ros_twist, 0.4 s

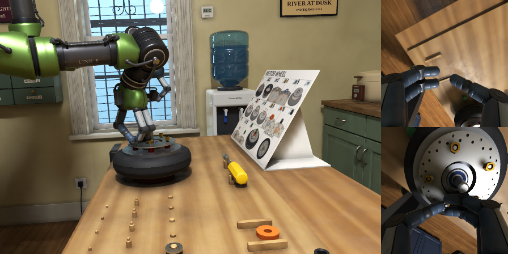R 403 -22 106, 0 0 -100, 75 -67 0, 0, tips 0 -9 129, 12 7 130, -12 6 130. L 445 361 169, 0 0 -100, 87 -49 0, 16, tips 0 17 129, 12 -16 131, -12 -15 131. Base. Camera 486 -800 284, 7 98 -18, 100 -8 -4

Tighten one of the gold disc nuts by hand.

right_twist: {linear: {x: 0.005, y: 0.001, z: 0.000}, angular: {x: -0.01, y: 0.00, z: -2.05}}
right_gripper: {position: 0.000}
right_thumb: {thumb_x: 0.000, thumb_y: 0.000, thumb_z: 0.000}
right_index: {index_x: 0.000, index_y: -0.003, index_z: -0.001}
right_middle: {middle_x: 0.000, middle_y: 0.000, middle_z: 0.000}
left_twist: {linear: {x: 0.000, y: 0.000, z: 0.000}, angular: {x: 0.00, y: 0.00, z: 0.00}}
left_gripper: {position: 0.016}
left_thumb: {thumb_x: 0.000, thumb_y: 0.000, thumb_z: 0.000}
left_index: {index_x: 0.000, index_y: 0.000, index_z: 0.000}
left_middle: {middle_x: 0.000, middle_y: 0.000, middle_z: 0.000}
cmd_vel: {linear: {x: 0.000, y: 0.000}, angular: {z: 0.000}}
